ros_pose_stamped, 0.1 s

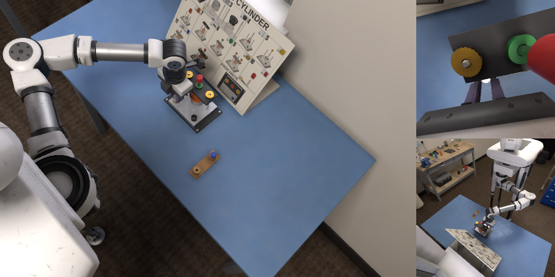R 666 129 58, 1 0 -100, -1 -100 0, 20. Base. Camera 304 -289 1021, 32 23 -92, 72 -69 8
pose: {position: {x: 0.6660, y: 0.1291, z: 0.0577}, orientation: {x: 1.000, y: -0.004, z: 0.004, w: 0.002}}
gripper: {position: 0.0203}
base: {forward: 0.0000, left: 0.0000, turn_left: 0.000}

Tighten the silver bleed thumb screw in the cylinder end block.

pose: {position: {x: 0.6660, y: 0.1290, z: 0.0577}, orientation: {x: 0.993, y: -0.120, z: 0.005, w: 0.001}}
gripper: {position: 0.0353}
